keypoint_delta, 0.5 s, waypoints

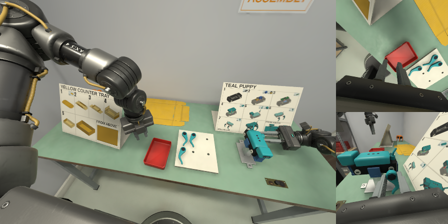R 491 508 357, -95 22 21, 17 -18 97, 29. L -115 424 306, -1 100 6, 90 -2 44, 25. Base. Camera 607, 0 68 73, 100 0 0

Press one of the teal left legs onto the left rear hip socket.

R492500506502498504497502485 L500500500499500499499500499 B500500500
